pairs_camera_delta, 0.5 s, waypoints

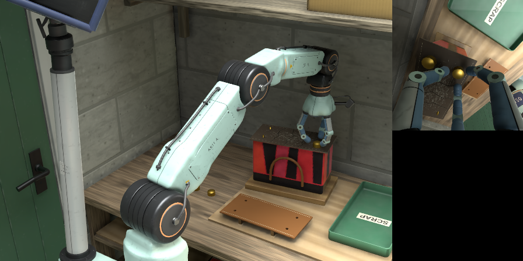R 370 24 1690, 5 90 44, -56 39 -73, 38, tips 0 -27 147, 23 13 147, -23 13 147. Base. Camera 990, -5 -90 -44

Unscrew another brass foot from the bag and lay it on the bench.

position x=+1 y=+12 z=+6 rotation rx=-0.6 ry=+0.1 rz=+0.3 grip=+1 index index_x=+0 index_y=+0 index_z=+0 middle middle_x=+0 middle_y=+0 middle_z=-1
